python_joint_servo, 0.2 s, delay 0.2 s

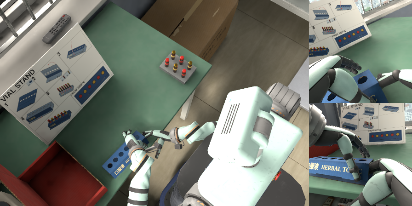R joints 5 13 -47 115 5 -47 91, 351 73 18, 9 79 -60, 100 -8 4, 81, tips 13 -11 103, 18 82 106, 2 90 105. L joints 18 35 -39 127 33 -78 88, 406 75 38, 5 -43 -90, -100 1 -6, 78, tips 13 6 105, 18 -84 105, 4 -84 105. Torso joints 212. Base. Camera 121 333 1367, 23 -30 -93, -77 -63 1
right.servo_j([0.087, 0.227, -0.823, 2.003, 0.081, -0.826, 1.581])
right.gripper.move(0.081)
right.move_thumb(0.013, -0.011, 0.103)
right.move_index(0.018, 0.082, 0.106)
right.move_middle(0.002, 0.090, 0.105)
left.servo_j([0.320, 0.610, -0.680, 2.214, 0.575, -1.357, 1.540])
left.gripper.move(0.078)
left.move_thumb(0.013, 0.006, 0.105)
left.move_index(0.018, -0.084, 0.105)
left.move_middle(0.004, -0.084, 0.105)
torso.move(0.212)
base.move(0.000, 0.000, 0.000)

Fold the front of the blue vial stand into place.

right.servo_j([0.090, 0.219, -0.819, 1.990, 0.109, -0.862, 1.591])
right.gripper.move(0.080)
right.move_thumb(0.013, -0.010, 0.103)
right.move_index(0.019, 0.078, 0.107)
right.move_middle(-0.014, 0.084, 0.105)
left.servo_j([0.324, 0.641, -0.656, 2.220, 0.610, -1.345, 1.528])
left.gripper.move(0.063)
left.move_thumb(0.010, 0.002, 0.105)
